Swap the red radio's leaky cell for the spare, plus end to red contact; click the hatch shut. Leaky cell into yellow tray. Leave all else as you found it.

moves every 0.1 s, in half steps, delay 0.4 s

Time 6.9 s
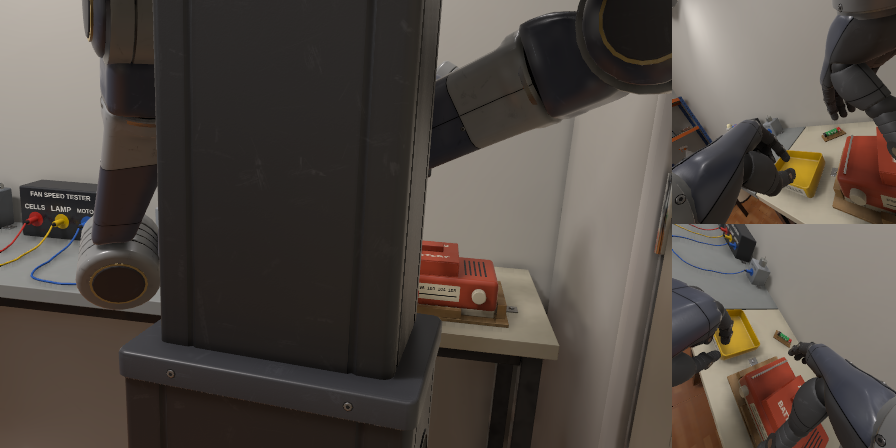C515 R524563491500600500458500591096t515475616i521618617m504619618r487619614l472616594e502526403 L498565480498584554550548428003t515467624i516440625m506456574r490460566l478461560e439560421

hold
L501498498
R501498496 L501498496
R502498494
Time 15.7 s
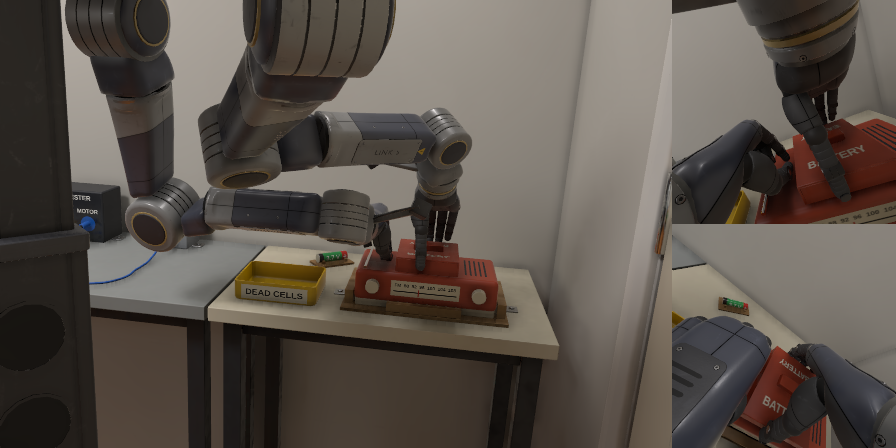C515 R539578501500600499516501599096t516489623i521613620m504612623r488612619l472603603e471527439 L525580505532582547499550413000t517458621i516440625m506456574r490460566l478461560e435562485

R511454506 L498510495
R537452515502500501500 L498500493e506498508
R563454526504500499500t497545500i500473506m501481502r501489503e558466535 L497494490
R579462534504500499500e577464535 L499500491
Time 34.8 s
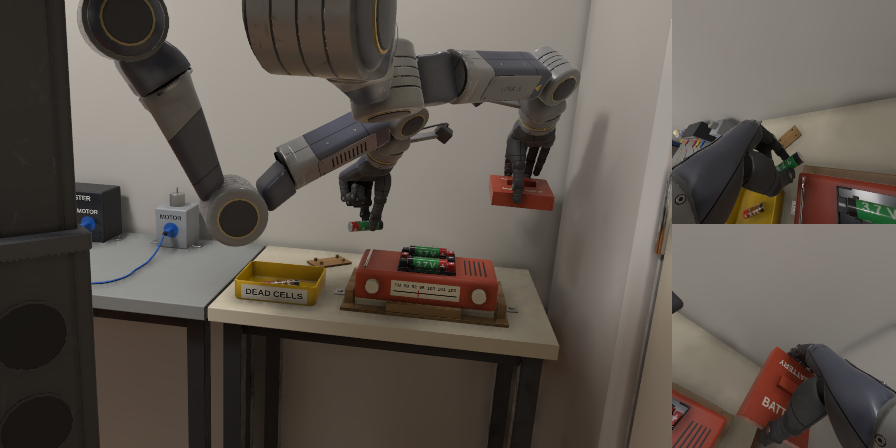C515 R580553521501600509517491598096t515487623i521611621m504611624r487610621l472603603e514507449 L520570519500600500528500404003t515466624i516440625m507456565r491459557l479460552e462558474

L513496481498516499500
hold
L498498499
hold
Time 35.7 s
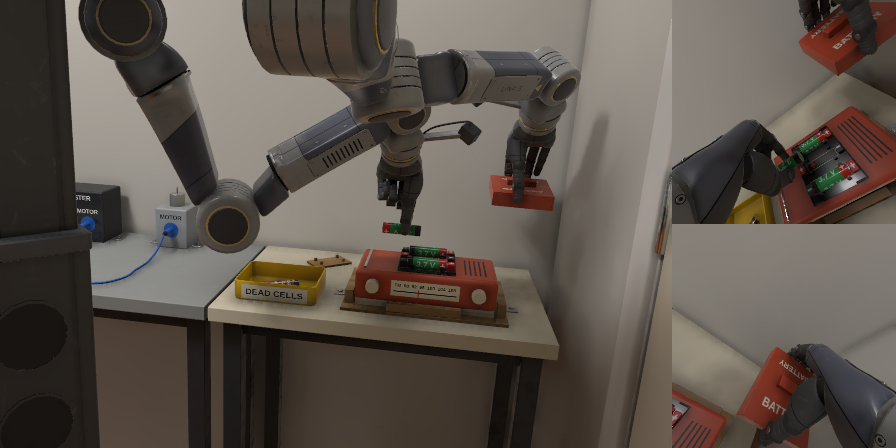C515 R580553521501600509517491598096t515487622i521611621m504610624r487610621l472603603e514507449 L532567504500600500484500401003t515466624i516440625m507455562r490458556l478458551e461558472

L546524489
L528526493
L510526495
L501528498
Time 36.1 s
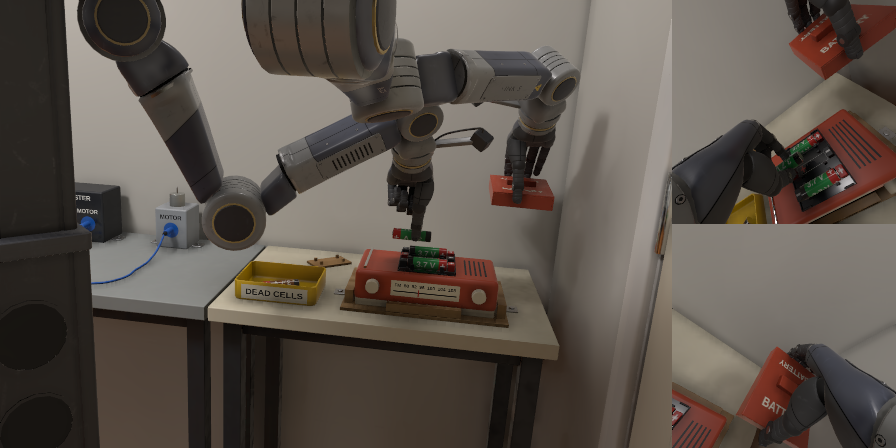C515 R580553521501600509517491598096t515487622i521611621m504610624r487610621l472603603e514507449 L539571502499600500483500401003t515466624i516440625m507455562r490458556l478458551e465556472

L498528499
L498528499
L496534499
Rt496543501m501479502r502482504 L496530499
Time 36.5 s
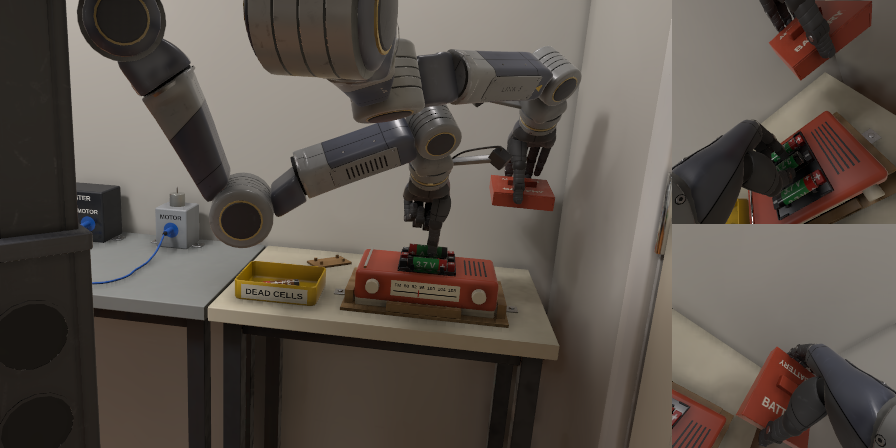C515 R581553521501600509517491598096t515487622i521611621m504610624r487610621l472603603e514507449 L543576501500600500483500401003t515466624i516440625m507455562r490458556l478458551e466556472

hold
hold
hold
hold
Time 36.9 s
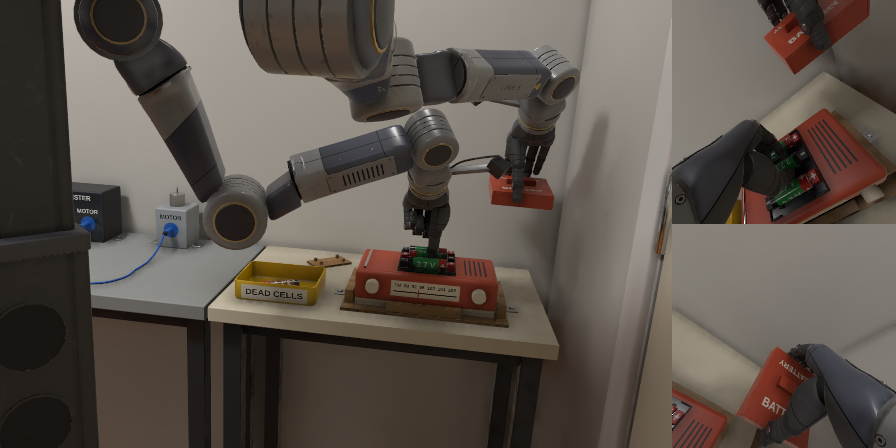C515 R580552520501600509517491598096t515487622i521611621m504610624r487610621l472603603e514507449 L543579501501600501483501401003t514466624i516439625m507455562r490458556l478458551e465557471

L496524499t503479492i504519492r500499500
L496522499t501493498i501507498
L496520499t500501500i500499500r500501500
L498518499t500502500i499498500r500501500
L496514499t500503500i499497500
L494510498t501504500i500496500
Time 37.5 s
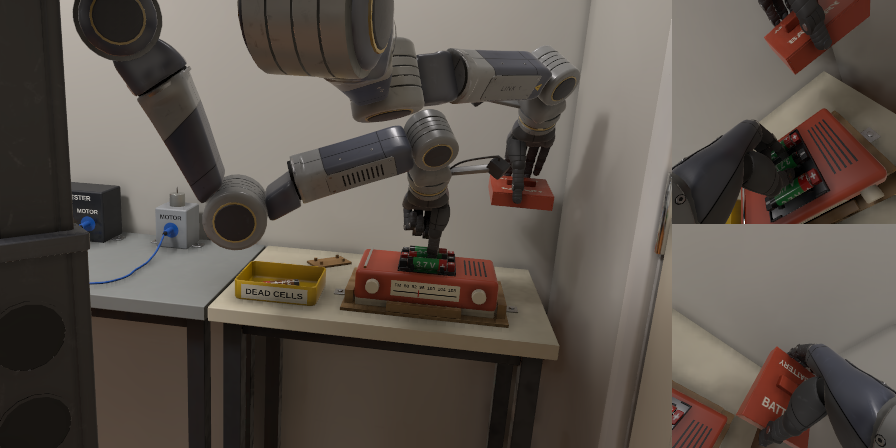C515 R580552520501600509517491598096t515487622i521611621m504611624r488610621l472603603e514507448 L543579501501600500483501401004t514466624i517439625m507455562r490457556l478458551e465557471

L492496499i500496500
L487478502t501505501i500495501
L489460502i499495501
R493498495 L487448500t500503501i500498501m500500501r500500501l500500501
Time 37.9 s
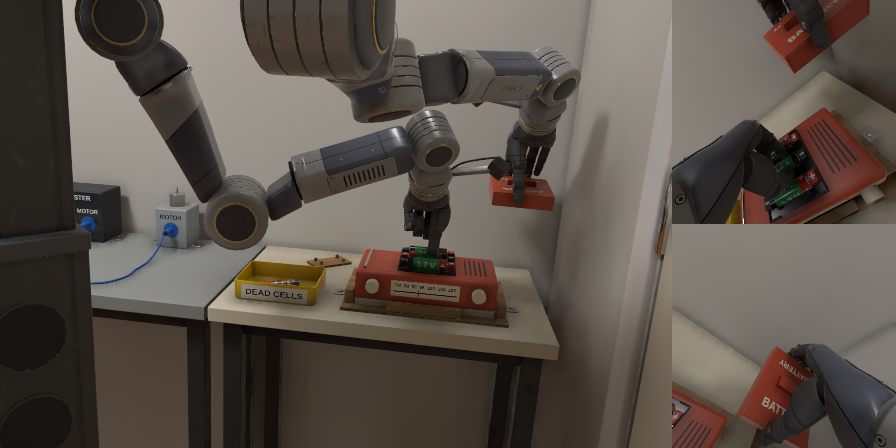C515 R580552520501600509517491598096t515487622i521611621m504610624r488610621l472603603e514507449 L544579501501600500483500401006t514467623i516438624m507455562r490458556l478459550e465557471

R483506483 L468446499500506500500i500501500m500501505r500500503l501502503
R470516470497500501500 L444452502500512500500i500501500m500502507r500501503l500501504
R453524460496500501500 L418470505500518500500m500502508r500501507l501503504
R441532452494500500500 L400486507502522501500m500500505l500501505
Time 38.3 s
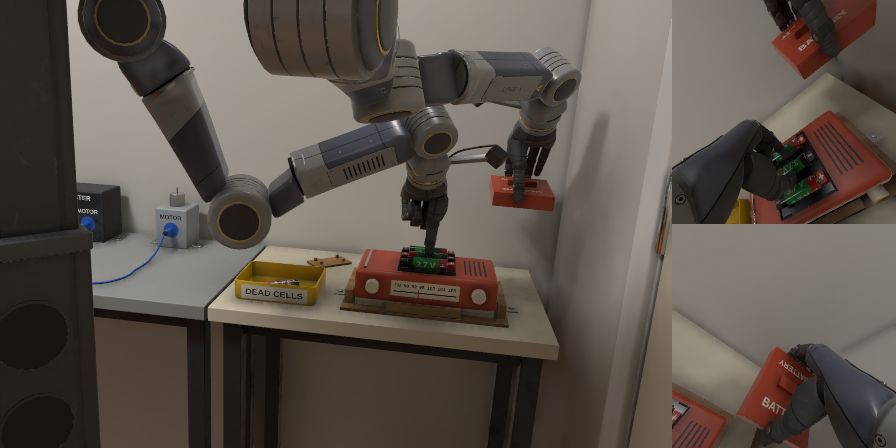C515 R581553521501600509517491598096t515487622i521611621m504611624r488610621l472603603e514507449 L542574502500600500483500401013t515472624i515433625m507455562r490458556l478459550e466556472

R434536447494500500500e429532496 L393494509502522501500m499499505
R435536443493500502500 L395494508500522500500m499500502r500500502
R441536445493500502500 L395494508500522500500m500500502r500500502l501500502
R445534451493498502500 L395494508500522500500m500500501
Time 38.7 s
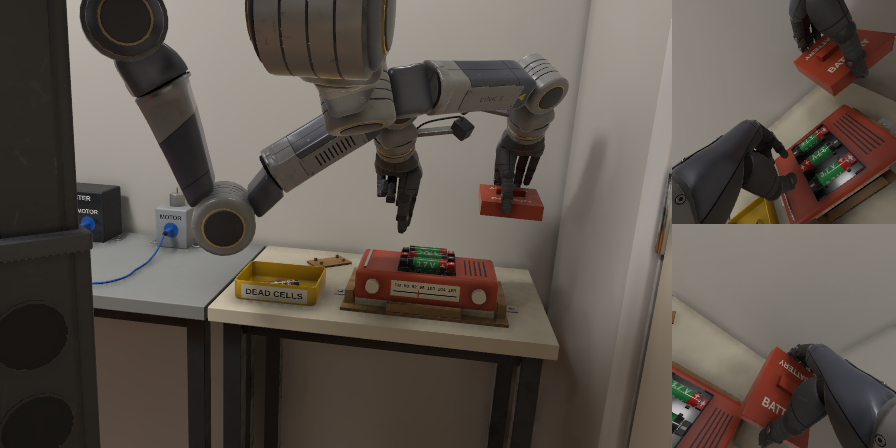C515 R571558513501600506517494598096t515487622i521611621m504610624r488610621l472603603e500514449 L525565503500600500470500405012t514473624i515434625m507457571r490459563l479461556e455561472

R458526462 L396494506499522502500
R471516475496500501500e474510491 L398492506499522502500l500500501
R486508486 L400494507502522501500
L406494507502520501500
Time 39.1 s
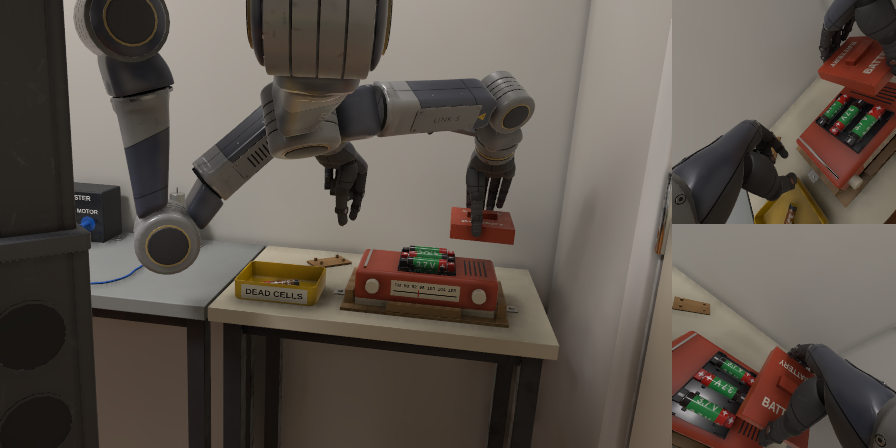C515 R559565502501600502517498599096t515487622i521611621m504610624r488610621l472603603e488520447 L504564505501600500456500410013t514473624i515434625m506457573r490459565l479461559e440566467

L428496504500516500500
L453496502500510500500
L475498500
L492500497499502502500
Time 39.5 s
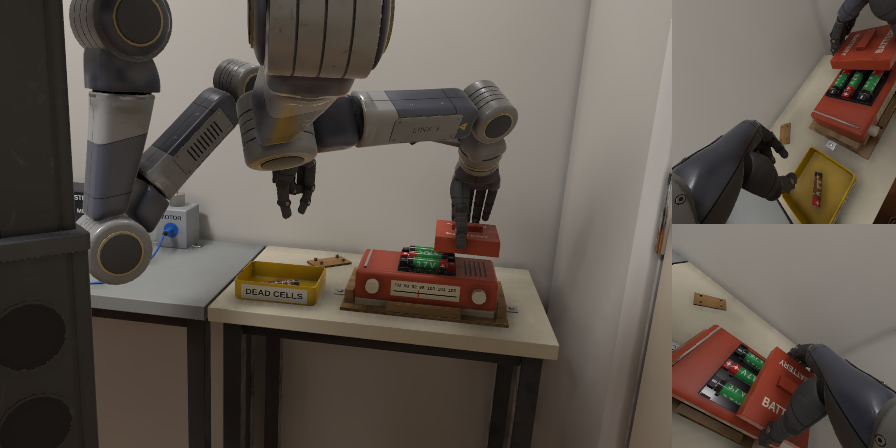C515 R553568498500600500517500599096t515487622i521611621m504611624r488610621l472603603e481523444 L482563508501600500442501419013t514473624i515434625m506457574r490459566l479461560e424567455

hold
hold
R477500500504500501500
R453504502508500503500
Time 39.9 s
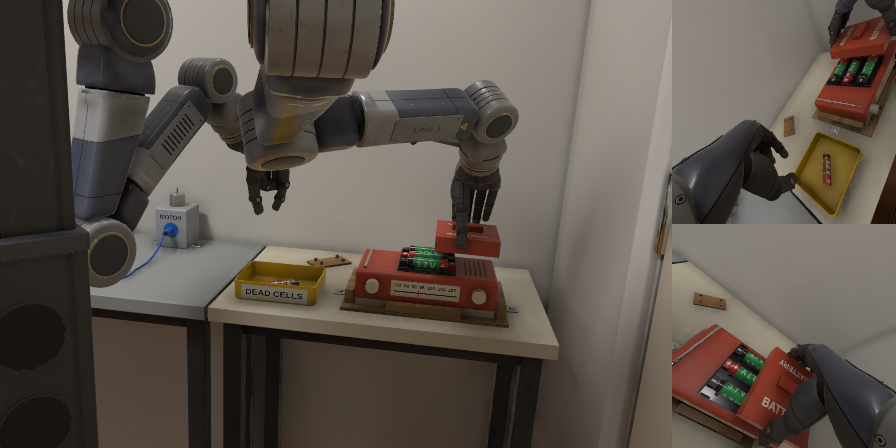C515 R554568498500600500517500599096t515487622i521611621m504611624r488610621l472603603e482523445 L473562508501600500437501423013t514473624i515434625m506457574r490459566l479461560e420566448

R439508504509498503500
R439514504509498505500
R459522502e471508486
R483526500e488506492
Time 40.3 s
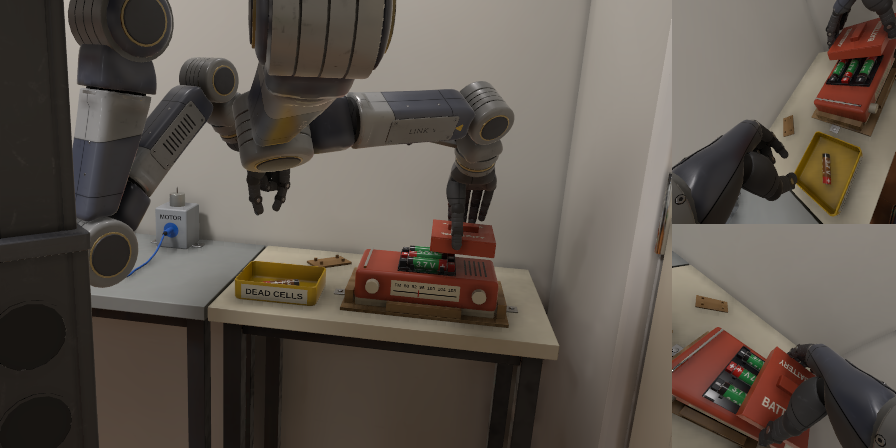C515 R550569498499600501517499599096t515487622i521611621m504611624r488610621l472603603e480523444 L473562508500600500436500423013t514473624i515434625m506457574r490459566l479461560e420566448

R496524499e498508495
R498518499
R495508502
R492502506
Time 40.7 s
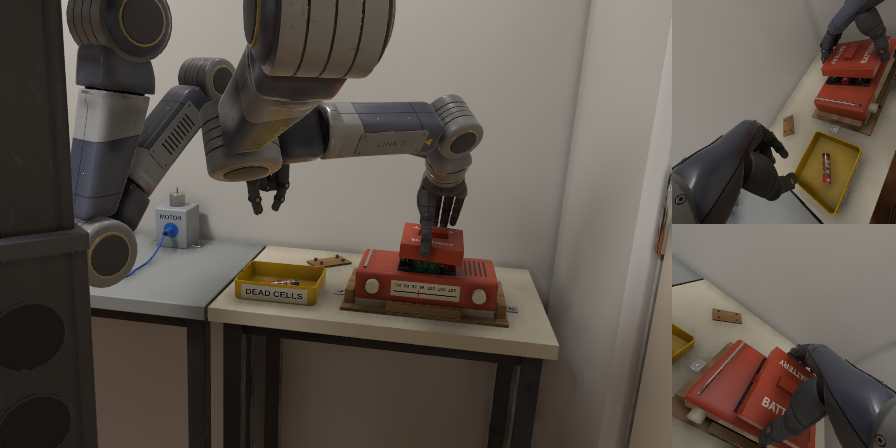C515 R540572500497600506516494599096t515487622i521611621m504611624r488610621l472603603e471526440 L473562508500600500436500423013t514473624i515434625m506457574r490459566l479461560e420566448

R492502504497500497500
R495506502492500493500
R497512501492500493500
R499516497495500496500
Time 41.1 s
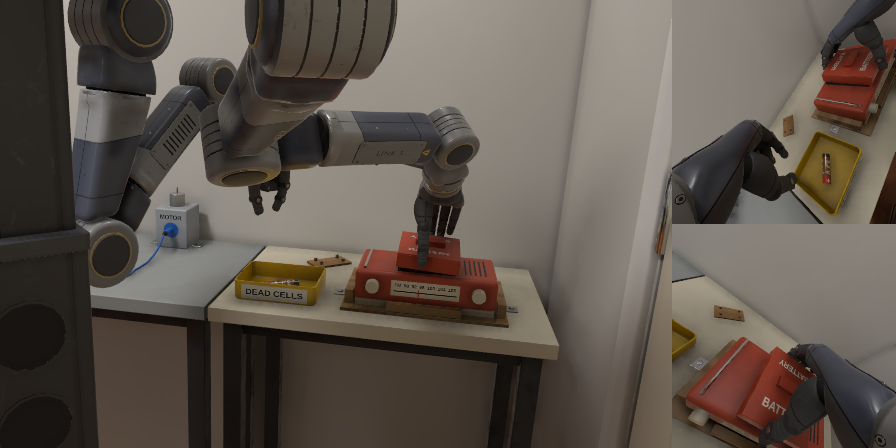C515 R539576501497600506516495599096t515487622i521611621m504610624r488610621l472603603e470528439 L473562508500600500436500423013t514473624i515434625m506457574r490459566l479461560e420566448

R499520496
R500530494
R501538492
R501544492t502550500i499474506m500484501r500489503
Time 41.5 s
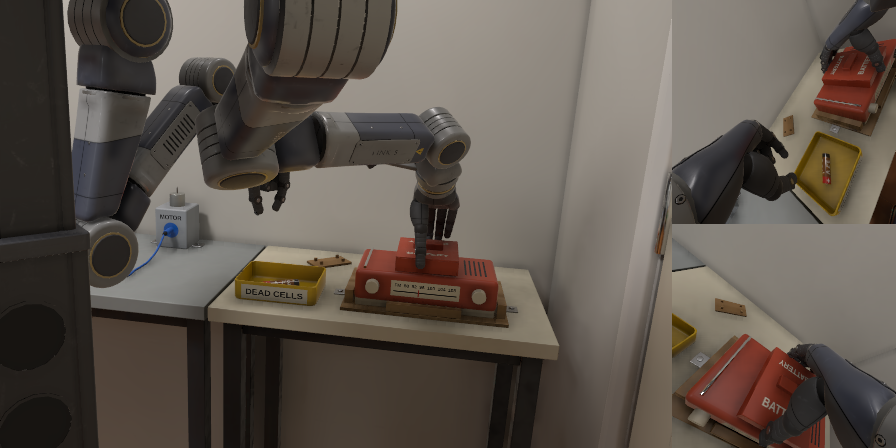C515 R539578501501600501516499599096t515487622i521611621m504611624r488610621l472603603e470529438 L473562508500600500436500423013t514473624i515434625m506457574r490459566l479461560e420566448

R501546492
hold
Ri500473506r500489503
hold
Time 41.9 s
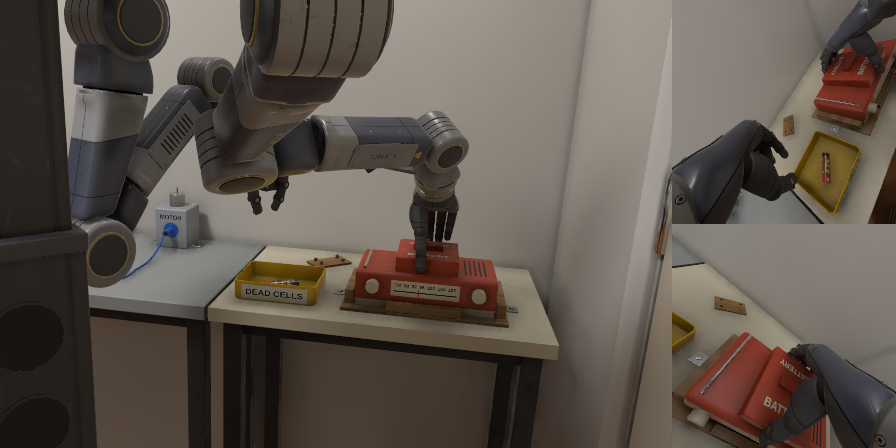C515 R539579501502600502516498599096t514487622i521612620m504611624r488611620l472603603e470529438 L472562508501600500437500423013t514473624i515434625m506457574r490459566l479461560e420566448

R502540494t501537502i500480506m500487502r500492502e503506497
R501528496t500512502i500493503m500495501r500497501l500501500e502500501
R501516498495500502500t500498500i500501500m500501500r500501500
R503506499t500497499i500501499m500501499r500501500l500502499
R503498499t500496499i500501498m500502498r500502499l500503498
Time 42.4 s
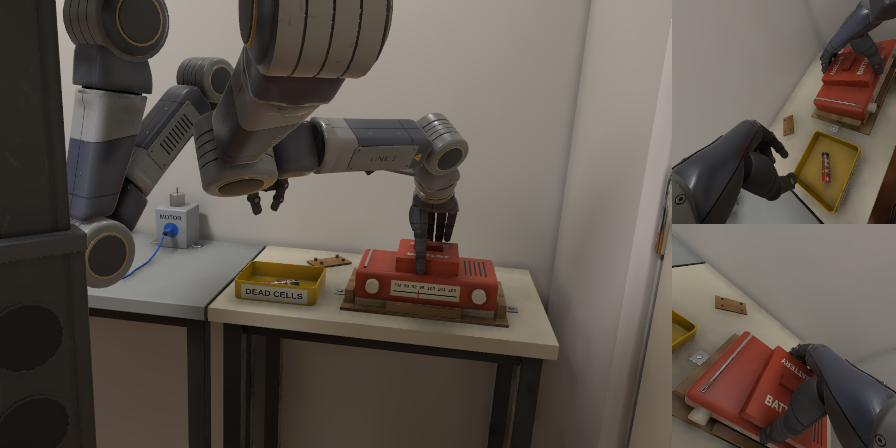C515 R539580501502600503516497599096t515490623i521614619m504612623r487613619l472603603e470530437 L472562508501600500437500423013t514473624i515434625m506457574r490459566l479461560e420566448

R501492498t500498500i500503498m500504497r500504497l500504498
R499490497t500490495i500511491m500511492r501508494l500509493
R499490496t504482487i500513489m500512490r501510491l499514489
R499490496t501485489i500508493m500507494r500506494
